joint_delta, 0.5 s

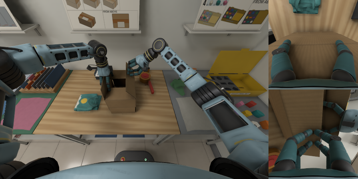R joints 67 16 -52 66 92 -79 -52, 572 26 261, -2 71 -71, -2 71 71, 3, tips 19 -10 131, 19 10 131, -19 11 132, -19 -10 131. L joints 106 33 -115 83 -75 76 46, 538 173 204, 0 0 -100, 100 1 0, 112, tips 19 66 131, 19 -66 131, -19 -66 131, -19 66 131. Torso joints 766. Base. Head 0 52. Camera 129 0 639, 62 0 -79, 0 -100 0

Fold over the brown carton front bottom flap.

R505477483486479509508508t500500500i500509503m500502501r500500500 L498497501497501499493500t498500500i500500500m500500500r500500500 B500500500
